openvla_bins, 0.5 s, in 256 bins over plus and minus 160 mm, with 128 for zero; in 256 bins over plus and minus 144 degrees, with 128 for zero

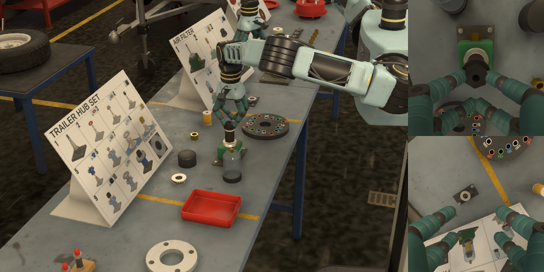R 159 -300 1894, 4 87 50, -78 34 -52, 46, tips 19 -31 131, 19 31 131, -19 31 131, -19 -31 131. L 84 -50 1652, 4 87 49, -92 -15 35, 18, tips 18 17 130, 19 -17 130, -19 -5 126, -19 5 126. Base. Camera 904, -4 -87 -50

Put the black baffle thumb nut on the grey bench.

128 128 128 128 128 128 105 128 128 128 128 128 128 128 128 128 128 128 128 116 129 126 126 92 108 7 128 128 128 128 128 128 128 128 128 128 128 128 128 128 128
